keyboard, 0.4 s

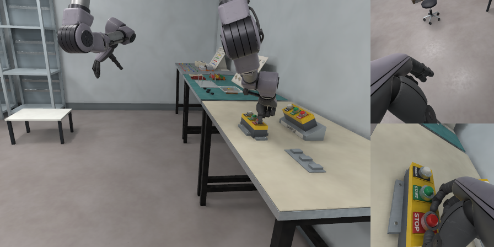R 340 349 1025, 0 100 0, 37 0 93, 19, tips 15 23 108, 23 69 110, 5 43 74, -11 41 66, -27 38 59. L -375 188 1274, 23 92 33, 95 -28 13, 96, tips 15 12 123, 26 -105 124, 5 -106 125, -16 -106 122, -40 -102 103. Base. Camera 1211, 1 34 94, 100 -4 0

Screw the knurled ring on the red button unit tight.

R> a1 s1 e2 x10 thumb 0 9 0 index 0 -5 0
